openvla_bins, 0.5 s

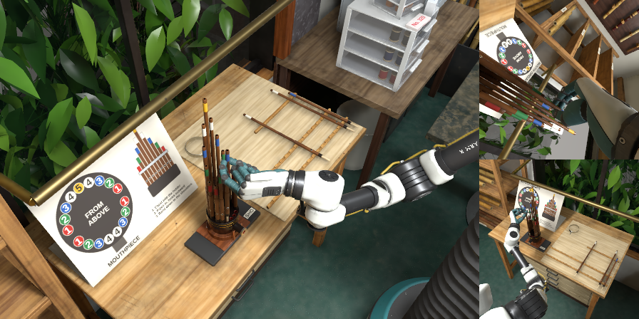R -24 13 1028, -69 -59 43, -73 51 -46, 4, tips 14 37 124, 24 56 125, 5 56 125, -10 43 56, -22 42 51. Base. Camera 1136, 0 -65 -76

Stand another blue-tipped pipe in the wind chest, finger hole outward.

126 137 138 128 131 128 0 128 128 128 128 128 128 128 128 128 128 128 128 128 128 128 128 128 128
